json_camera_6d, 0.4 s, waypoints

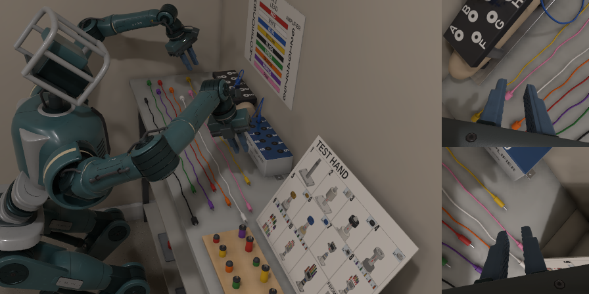R 57 2 1427, 35 71 61, 92 -15 -35, 17. L -106 -304 1840, 37 72 59, -63 66 -41, 23. Base. Camera 951, 5 -83 -56
{"right": {"position": [0.057, 0.002, 1.427], "rotation": [0.158, -0.685, 0.711, 0.923, -0.153, -0.353], "gripper": 0.017}, "left": {"position": [-0.106, -0.304, 1.840], "rotation": [0.683, 0.217, -0.697, -0.627, 0.663, -0.408], "gripper": 0.023}, "base": [0.000, 0.000, 0.000]}

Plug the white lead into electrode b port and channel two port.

{"right": {"position": [0.056, 0.068, 1.388], "rotation": [-0.027, -0.345, 0.938, 0.975, -0.215, -0.051], "gripper": 0.017}, "left": {"position": [-0.131, -0.277, 1.868], "rotation": [0.545, 0.599, -0.587, -0.835, 0.453, -0.312], "gripper": 0.023}, "base": [0.000, 0.000, 0.000]}
